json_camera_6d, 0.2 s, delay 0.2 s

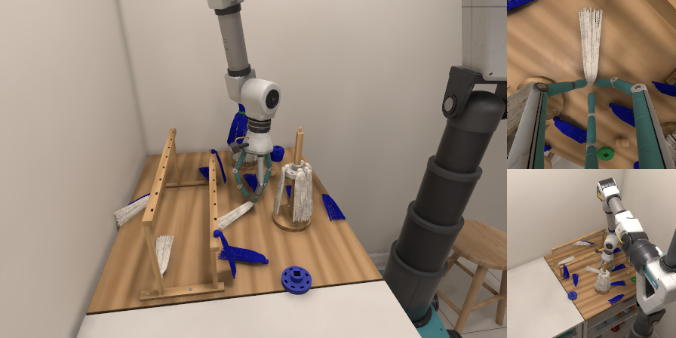R 0 79 841, -7 90 44, -23 -44 87, 22, tips 0 -17 199, 15 9 199, -15 9 199. Base. Camera 518, 1 -87 -49
{"arm": {"position": [0.000, 0.079, 0.841], "rotation": [-0.970, 0.039, -0.240, -0.232, -0.441, 0.867], "gripper": 0.022, "thumb": [0.000, -0.017, 0.199], "index": [0.015, 0.009, 0.199], "middle": [-0.015, 0.009, 0.199]}, "base": [0.000, 0.000, 0.000]}

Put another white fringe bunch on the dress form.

{"arm": {"position": [-0.001, 0.099, 0.851], "rotation": [-0.967, 0.003, -0.254, -0.232, -0.421, 0.877], "gripper": 0.018, "thumb": [0.000, -0.015, 0.199], "index": [0.012, 0.007, 0.199], "middle": [-0.013, 0.008, 0.199]}, "base": [0.000, 0.000, 0.000]}
